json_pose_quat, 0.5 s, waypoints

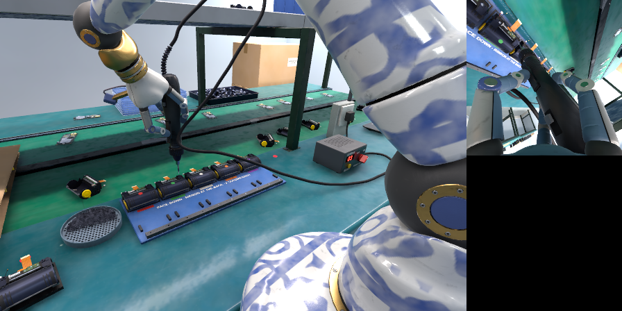R 598 21 197, 16 -56 -81, 34 -74 58, 38, tips 0 -35 146, 20 11 147, -21 11 148. Base. Camera 41 283 399, 69 -57 -44, -63 -78 3
{"arm": {"position": [0.598, 0.021, 0.197], "rotation": [0.304, 0.933, 0.191, 0.026], "gripper": 0.038, "thumb": [0.000, -0.035, 0.146], "index": [0.020, 0.011, 0.147], "middle": [-0.021, 0.011, 0.148]}, "base": [0.000, 0.000, 0.000]}

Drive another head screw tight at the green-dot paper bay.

{"arm": {"position": [0.598, 0.027, 0.195], "rotation": [0.305, 0.933, 0.191, 0.024], "gripper": 0.023, "thumb": [0.000, -0.025, 0.144], "index": [0.005, 0.003, 0.140], "middle": [-0.005, 0.002, 0.140]}}
